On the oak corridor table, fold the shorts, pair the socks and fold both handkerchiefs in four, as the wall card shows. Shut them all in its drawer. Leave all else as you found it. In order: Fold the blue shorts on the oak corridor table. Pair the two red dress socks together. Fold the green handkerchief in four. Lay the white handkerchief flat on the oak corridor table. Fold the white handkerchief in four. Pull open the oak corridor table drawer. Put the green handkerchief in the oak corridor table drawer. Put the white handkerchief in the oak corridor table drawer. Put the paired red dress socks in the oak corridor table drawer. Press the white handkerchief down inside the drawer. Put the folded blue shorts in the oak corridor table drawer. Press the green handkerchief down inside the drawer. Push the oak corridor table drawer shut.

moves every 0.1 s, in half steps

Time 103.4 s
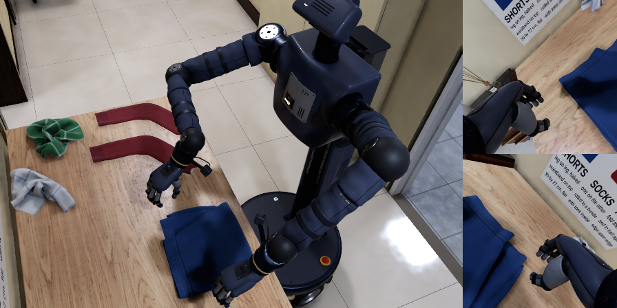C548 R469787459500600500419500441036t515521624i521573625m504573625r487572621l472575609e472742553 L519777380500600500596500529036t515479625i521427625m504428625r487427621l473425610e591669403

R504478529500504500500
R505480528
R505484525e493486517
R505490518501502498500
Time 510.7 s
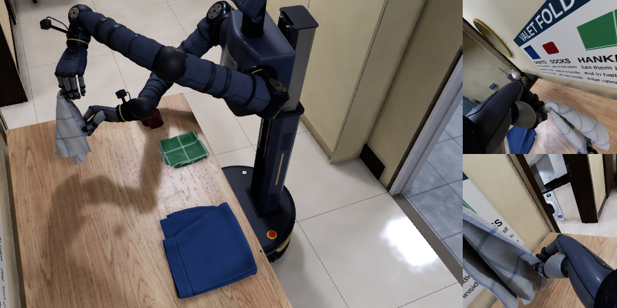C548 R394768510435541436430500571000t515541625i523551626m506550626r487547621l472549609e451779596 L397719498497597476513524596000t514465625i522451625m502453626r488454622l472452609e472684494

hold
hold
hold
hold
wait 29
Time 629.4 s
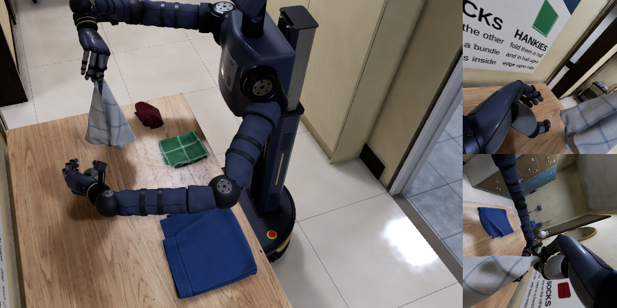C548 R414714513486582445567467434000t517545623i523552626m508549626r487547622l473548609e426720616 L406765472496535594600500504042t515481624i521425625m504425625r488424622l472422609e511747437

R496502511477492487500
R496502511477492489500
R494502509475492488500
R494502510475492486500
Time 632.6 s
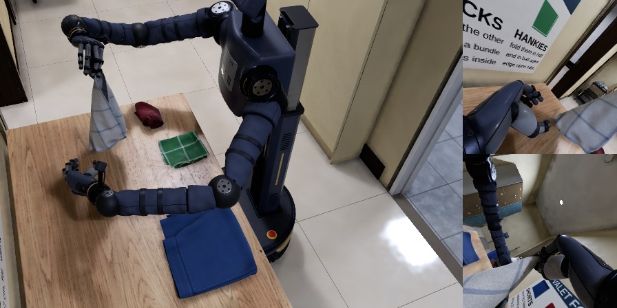C548 R413714517513550414563429468000t517545623i523552626m508548626r487547622l473548609e429746618 L406765473496535594600500504042t515481624i521425625m504425625r488424622l472422609e511747437

hold
hold
hold
hold
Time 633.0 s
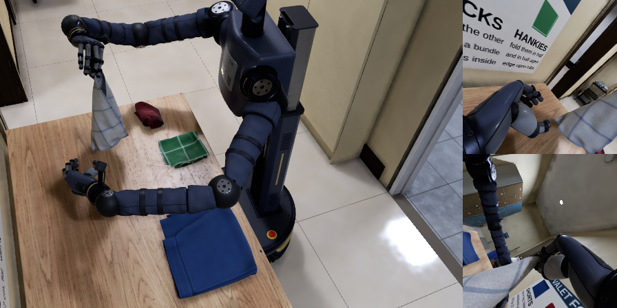C548 R413714517513550414563429468000t517545623i523552626m508548626r487547622l473548609e429746618 L406765473496535594600500504042t515481624i521425625m504425625r488424622l472422609e511747437

hold
hold
hold
hold
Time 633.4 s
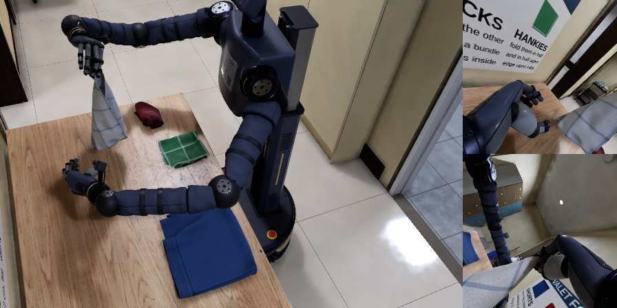C548 R413714517513550414563429468000t517545623i523552626m508548626r487547622l473548609e429746618 L406765473496535594600500504042t515481624i521425625m504425625r488424622l472422609e511747437

hold
hold
hold
hold
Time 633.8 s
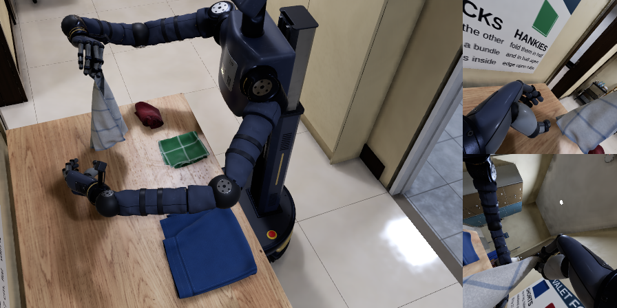C548 R413714517513550414563429468000t517545623i523552626m508548626r487547622l473548609e429746618 L406765473496535594600500504042t515481624i521425625m504425625r488424622l472422609e511747437

hold
hold
hold
hold
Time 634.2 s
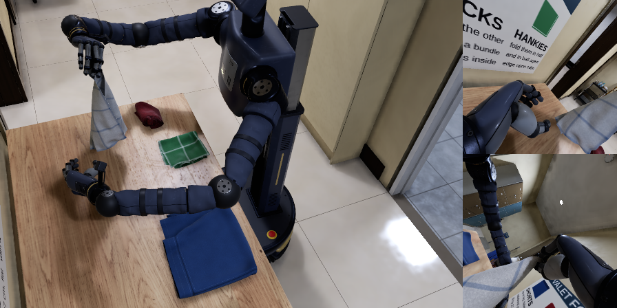C548 R413714517513550414563429468000t517545623i523552626m508548626r487547622l473548609e429746618 L406765473496535594600500504042t515481624i521425625m504425625r488424622l472422609e511747437

hold
hold
hold
hold
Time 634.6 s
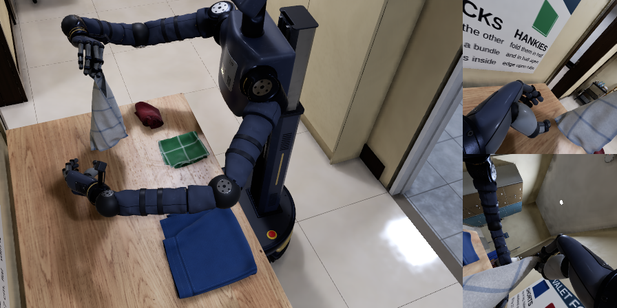C548 R413714517513550414563429468000t517545623i523552626m508548626r487547622l473548609e429746618 L406765473496535594600500504042t515481624i521425625m504425625r488424622l472422609e511747437

hold
hold
hold
hold
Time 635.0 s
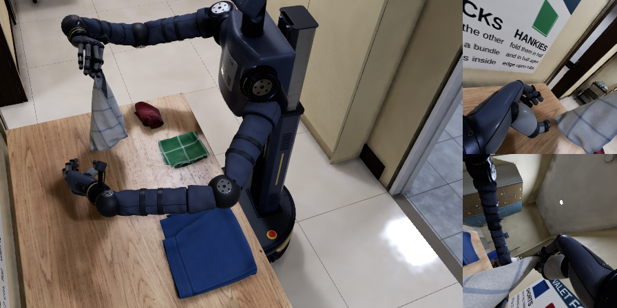C548 R413714517513550414563429468000t517545623i523552626m508548626r487547622l473548609e429746618 L406765473496535594600500504042t515481624i521425625m504425625r488424622l472422609e511747437

hold
hold
hold
hold
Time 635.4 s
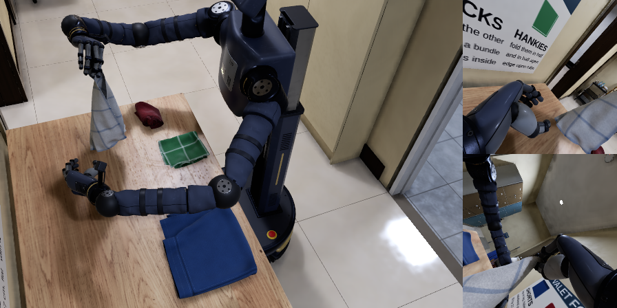C548 R413714517513550414563429468000t517545623i523552626m508548626r487547622l473548609e429746618 L406765473496535594600500504042t515481624i521425625m504425625r488424622l472422609e511747437

hold
hold
hold
hold
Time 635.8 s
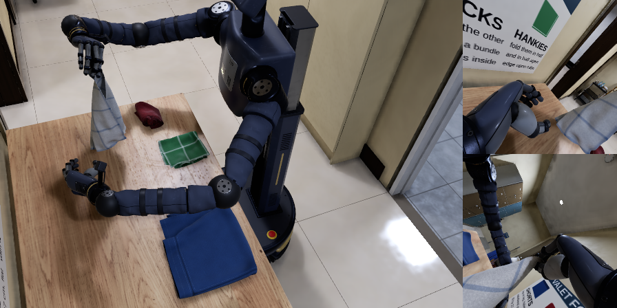C548 R413714517513550414563429468000t517545623i523552626m508548626r487547622l473548609e429746618 L406765473496535594600500504042t515481624i521425625m504425625r488424622l472422609e511747437

hold
hold
hold
hold
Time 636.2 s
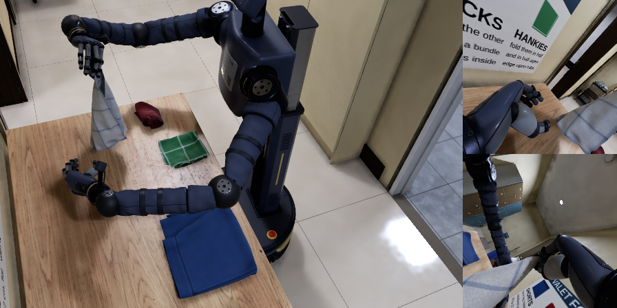C548 R413714517513550414563429468000t517545623i523552626m508548626r487547622l473548609e429746618 L406765473496535594600500504042t515481624i521425625m504425625r488424622l472422609e511747437

hold
hold
hold
hold
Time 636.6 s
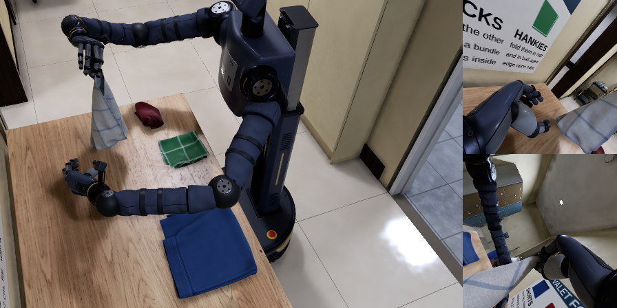C548 R413714517513550414563429468000t517545623i523552626m508548626r487547622l473548609e429746618 L406765473496535594600500504042t515481624i521425625m504425625r488424622l472422609e511747437

hold
hold
hold
hold
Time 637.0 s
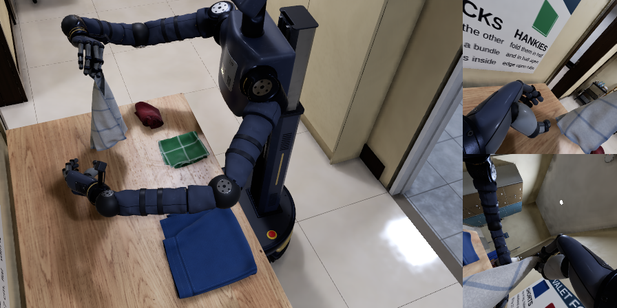C548 R413714517513550414563429468000t517545623i523552626m508548626r487547622l473548609e429746618 L406765473496535594600500504042t515481624i521425625m504425625r488424622l472422609e511747437

hold
hold
hold
hold
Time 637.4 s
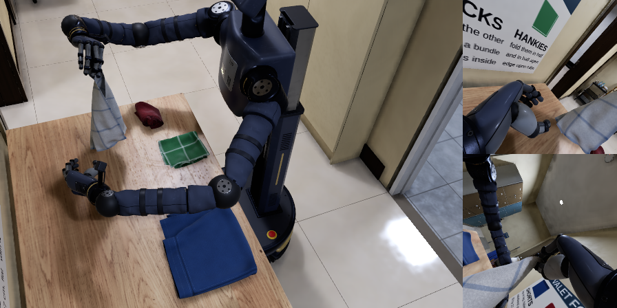C548 R413714517513550414563429468000t517545623i523552626m508548626r487547622l473548609e429746618 L406765473496535594600500504042t515481624i521425625m504425625r488424622l472422609e511747437

hold
hold
hold
hold
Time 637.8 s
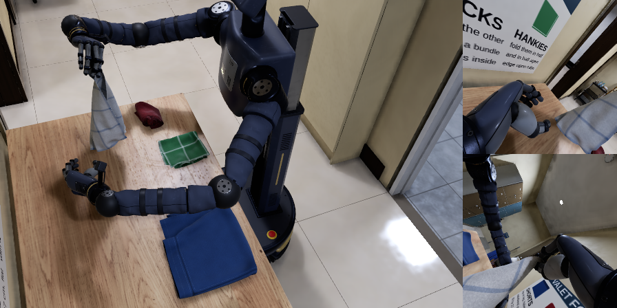C548 R413714517513550414563429468000t517545623i523552626m508548626r487547622l473548609e429746618 L406765473496535594600500504042t515481624i521425625m504425625r488424622l472422609e511747437

hold
hold
hold
hold
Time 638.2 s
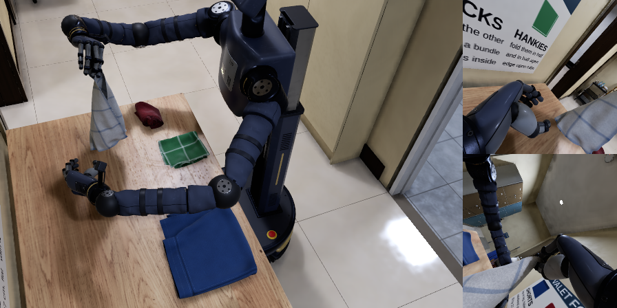C548 R413714517513550414563429468000t517545623i523552626m508548626r487547622l473548609e429746618 L406765473496535594600500504042t515481624i521425625m504425625r488424622l472422609e511747437

hold
hold
hold
hold
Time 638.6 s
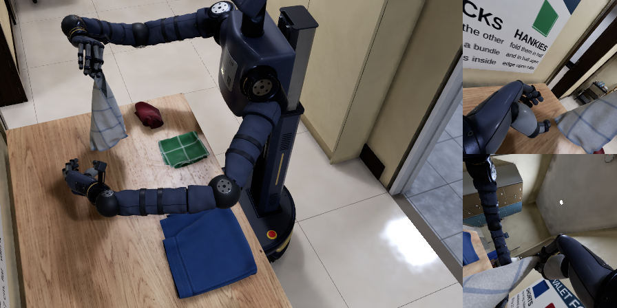C548 R413714517513550414563429468000t517545623i523552626m508548626r487547622l473548609e429746618 L406765473496535594600500504042t515481624i521425625m504425625r488424622l472422609e511747437

hold
hold
hold
hold
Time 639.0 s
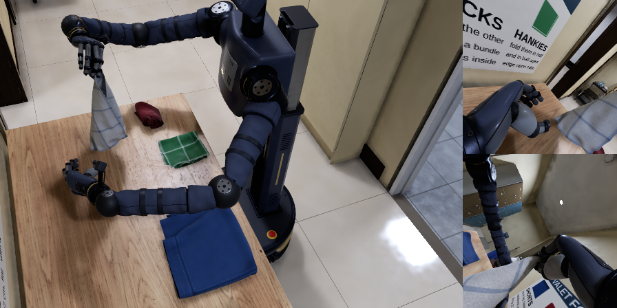C548 R413714517513550414563429468000t517545623i523552626m508548626r487547622l473548609e429746618 L406765473496535594600500504042t515481624i521425625m504425625r488424622l472422609e511747437

hold
hold
hold
hold
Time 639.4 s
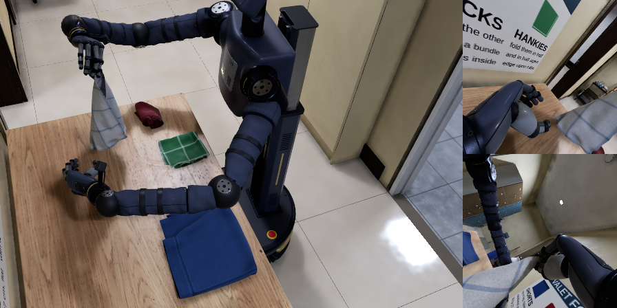C548 R413714517513550414563429468000t517545623i523552626m508548626r487547622l473548609e429746618 L406765473496535594600500504042t515481624i521425625m504425625r488424622l472422609e511747437

hold
hold
hold
hold
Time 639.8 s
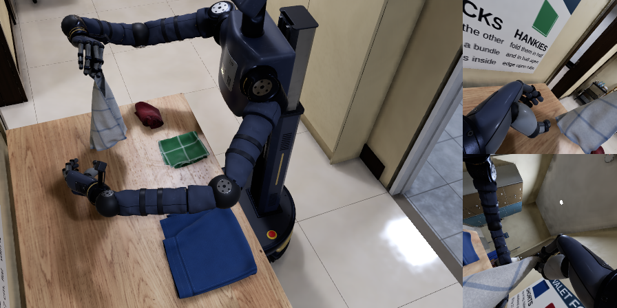C548 R413714517513550414563429468000t517545623i523552626m508548626r487547622l473548609e429746618 L406765473496535594600500504042t515481624i521425625m504425625r488424622l472422609e511747437

hold
hold
hold
hold
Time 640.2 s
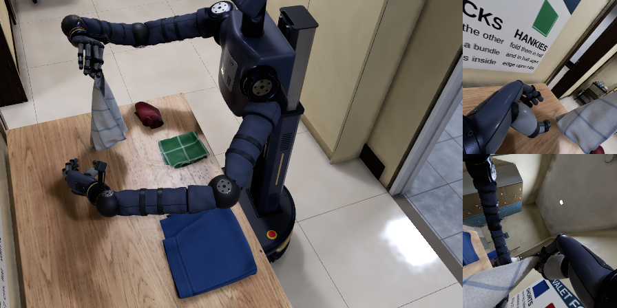C548 R413714517513550414563429468000t517545623i523552626m508548626r487547622l473548609e429746618 L406765473496535594600500504042t515481624i521425625m504425625r488424622l472422609e511747437

hold
hold
hold
R499500497 L512494492494498498500t500497500i500503500m500503500r500503500l500503500
R496500494500502500500 L526488484485494494500t500495500m500501500
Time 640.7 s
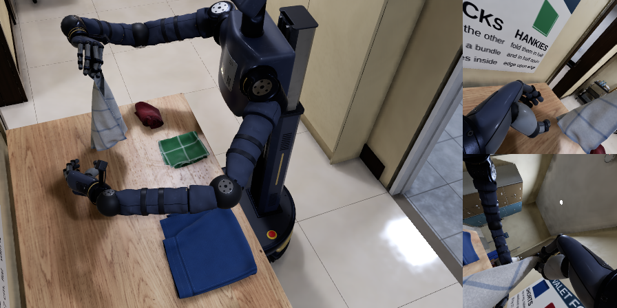C548 R412714517513550414563429468000t517545623i523552626m508548626r487547622l473548609e429746618 L408765471495538593600499506039t515480624i521426625m504426625r488425622l472424609e512747437

R495498490500504500500 L537480476478490491500t500498500m500502500
R494498487500504500500 L543478474474490490500t500494499i500503499
R492500486500504500500 L542478476472490489500t500501500i500501500
R489500485500504500500e498490495 L539482483472490489500i500499500
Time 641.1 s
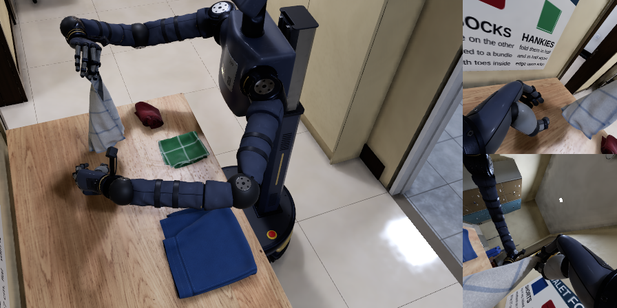C548 R411714514510550414562429466000t517545623i523552626m508548626r487547622l473548609e429745616 L416761466492555583599494514034t515477624i521429625m504427625r488427622l472425609e523737431

R489500485500504500500 L533488492474488490500
R489500485500504500500 L528492500476486491500i500499500
R488500480500506500500 L528496506485480494500
R487500478499506502500 L526498510495472496500
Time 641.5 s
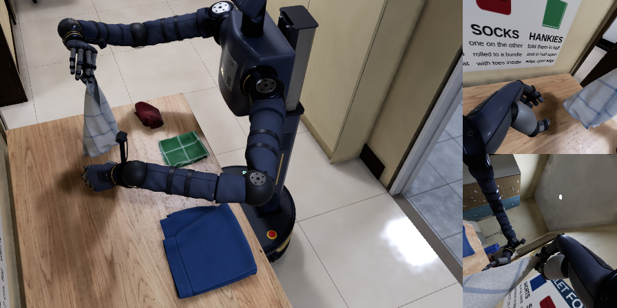C548 R408714510507550414561429464000t517545623i523552626m508548626r487547622l473548609e428743614 L422760466485567573595491528036t515479624i521427625m504427625r488427622l472425609e531730428

R486500475499506502500 L527500513499470497500
R484498474500508500500 L526500515498468499500
R484498474500508500500 L525500514500468500500
R486500475498506499500 L522500515500468500500
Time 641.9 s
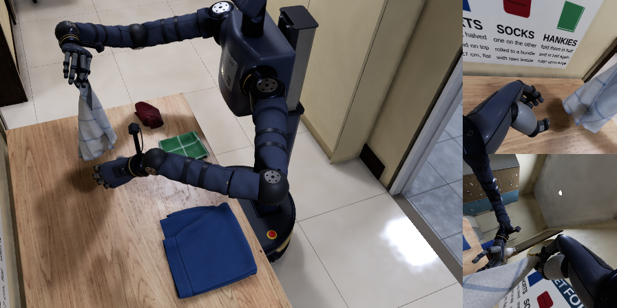C548 R405714504503550413559429461000t517545623i523552626m508548626r487547622l473548609e428742610 L427760468469567567586491550036t515479624i521427625m504427625r488427622l472425609e541727427

R483500476498506499500 L520502514501468498500
R485500477500506500500 L518500514500468500500
R488500482500506500500 L515502512500468500500
R491500484500506500500 L513502511500468500500
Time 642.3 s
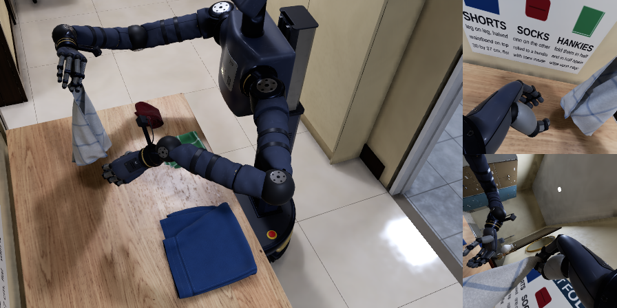C548 R401714500499550413557429459000t517545623i523552626m508548626r487547622l473548609e428741606 L430761471454568558572491569036t515479624i521427625m504427625r488427622l472425609e544727427

R492498488500506500500 L509502510502470507500
R494498489 L506504511503472514500
R493500491 L506506511504474517500
R494500489500502500500 L504504512504474517500e489510500
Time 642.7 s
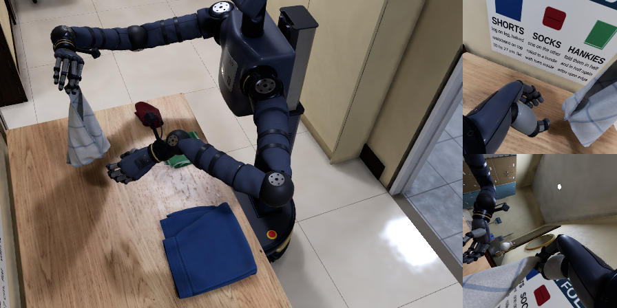C548 R400714497498550413556429458000t517545623i523552626m508548626r487547622l473548609e428740603 L431761472437561548557495582036t515479624i521427625m504427625r488427622l472425609e544729427

R495500491 L503506514503474519500e480510501
R495500491500502500500 L502506516503474519500e473518502
R494500493 L502508516506472517500
R496500494500502500500 L500508515506472517500
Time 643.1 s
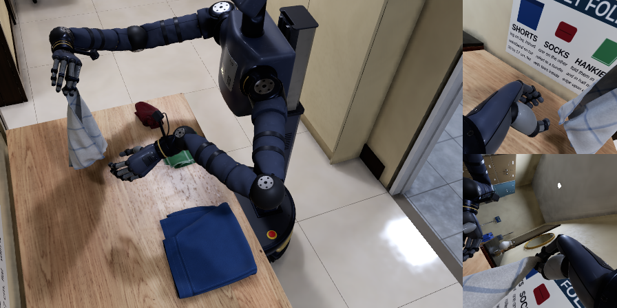C548 R399714495497550413556429457000t517545623i523552626m508548626r487547622l473548609e428739601 L431762475421550535540499592036t515479624i521427625m504427625r488427622l472425609e539733428

R498500495500504500500 L500510515503474519500
R498500495 L498510516503474519500
L498508516504476517500
R498498499 L499508514503480514500e462552520
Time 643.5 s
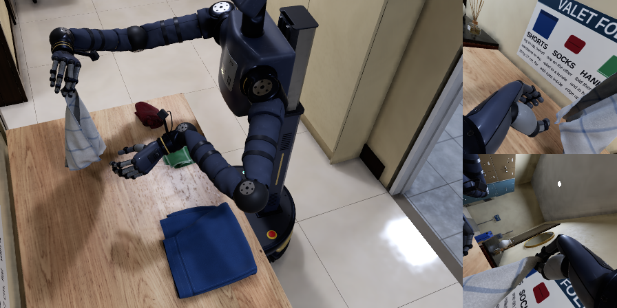C548 R398714495495550413555429456000t517545623i523552626m508548626r487547622l473548609e429739601 L431764478410539521523500597036t515479624i521427625m504427625r488427622l472425609e529741430

R500498500500502500500 L497506512503484510500e474550516
L499506508502488507500e482538514
Le491518507
hold
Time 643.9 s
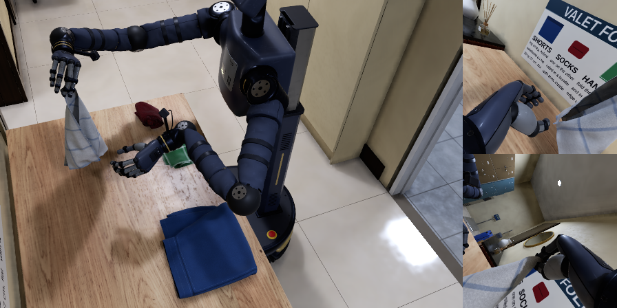C548 R398714495494550414555429456000t517545623i523552626m508548626r487547622l473548609e429739601 L430764479407534515516500599036t515479624i521427625m504427625r488427622l472425609e525749433

hold
hold
hold
hold
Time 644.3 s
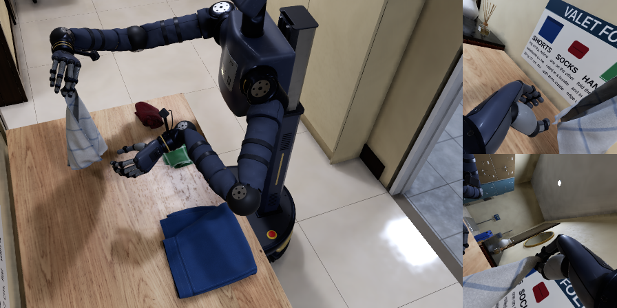C548 R398714495494550414555429456000t517545623i523552626m508548626r487547622l473548609e429739601 L430764479407534515516500599036t515479624i521427625m504427625r488427622l472425609e525749433

hold
hold
hold
hold
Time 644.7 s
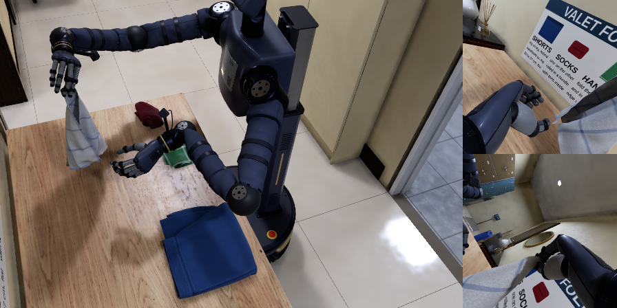C548 R398714495494550414555429456000t517545623i523552626m508548626r487547622l473548609e429739601 L430764479407535515516500599036t515479624i521427625m504427625r488427622l472425609e525749433

hold
hold
hold
hold
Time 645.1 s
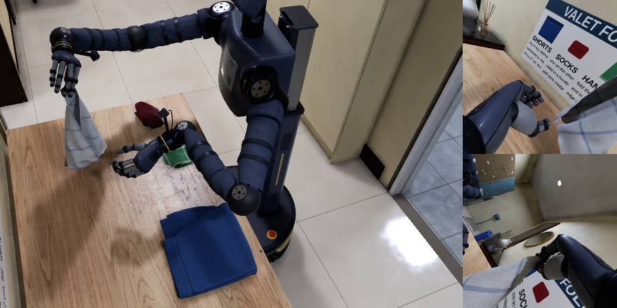C548 R398714495494550414555429456000t517545623i523552626m508548626r487547622l473548609e429739601 L430764479407535515516500599036t515479624i521427625m504427625r488427622l472425609e525749433

hold
hold
hold
hold
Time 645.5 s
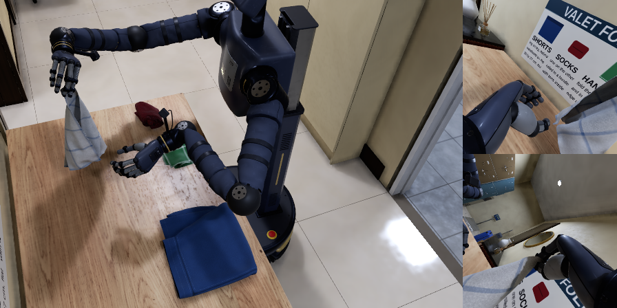C548 R398714495494550414555429456000t517545623i523552626m508548626r487547622l473548609e429739601 L430764479407535515516500599036t515479624i521427625m504427625r488427622l472425609e525749433

hold
hold
hold
hold
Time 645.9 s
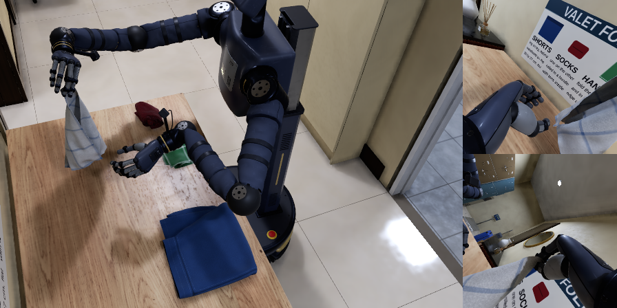C548 R398714495494550414555429456000t517545623i523552626m508548626r487547622l473548609e429739601 L430764479407535515516500599036t515479624i521427625m504427625r488427622l472425609e525749433

hold
hold
hold
hold
hold
